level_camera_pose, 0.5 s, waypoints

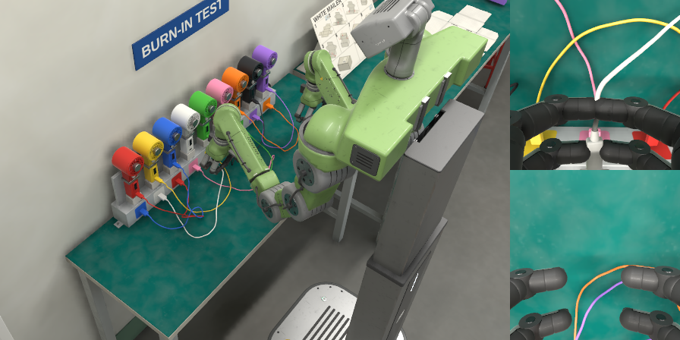R 241 1422 1587, 0 100 0, -61 0 -79, 38, tips 18 -27 131, 18 27 130, -18 27 130, -18 -27 131. L -90 1434 1353, -16 98 12, -62 -1 -79, 0, tips 19 5 128, 18 -5 129, -18 -11 128, -18 12 129. Base. Camera 1531, 2 73 68, 100 -3 0
R560855647500600500439500421038t500500500i500500500m500500500r500500500 L477858588484598512438499421000t500500500i500500500m500500500r500500500 B500500500

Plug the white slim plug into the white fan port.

R560856647500600500439500421039i500500499m500499500 L471859592483598512439499421000t500481484i500530472m500529478r500470476
